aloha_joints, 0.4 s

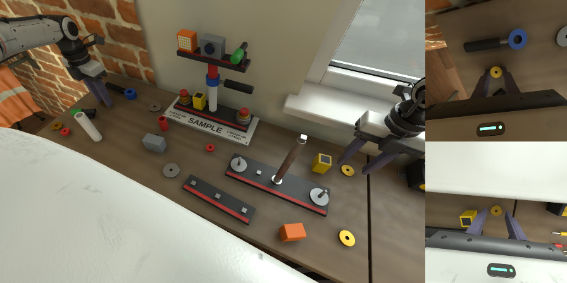R joints 85 30 -97 73 -91 80 -137, 554 -190 39, 0 0 -100, 0 -100 0, 53. L joints 82 70 -104 49 102 -72 -22, 433 654 14, 0 0 -100, 0 -100 0, 35. Torso joints 316. Base. Head 28 54. Camera 135 34 515, 52 28 -81, 47 -88 0
[1.438, 1.215, -1.813, 0.849, 1.781, -1.264, -0.388, 0.27, 1.479, 0.525, -1.689, 1.277, -1.596, 1.391, -2.383, 0.41, 0.316, 0.000, 0.000, 0.000, 0.487, 0.943]

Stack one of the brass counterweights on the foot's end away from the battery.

[1.472, 1.250, -1.810, 0.947, 1.741, -1.281, -0.319, 0.00, 1.479, 0.526, -1.689, 1.277, -1.595, 1.391, -2.383, 0.41, 0.316, 0.000, 0.000, 0.000, 0.486, 0.942]
